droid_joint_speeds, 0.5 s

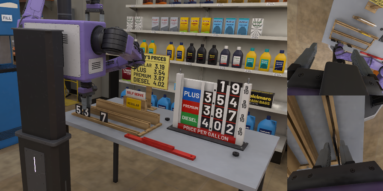R joints 73 -1 70 90 -83 -84 42, 331 103 78, 0 0 -100, -98 18 0, 26. L joints 153 16 33 72 10 -112 61, 530 180 564, 0 0 -100, 0 -100 0, 94. Torso joints 821. Base. Camera -872 -810 558, 88 39 -26, 42 -91 4

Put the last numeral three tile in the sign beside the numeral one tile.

[0.00, 0.00, -0.01, -0.01, 0.00, 0.01, 0.00, 0.72, 0.00, 0.00, 0.00, 0.00, 0.00, 0.00, 0.00, 0.00, 0.000, 0.000, 0.000, 0.000]
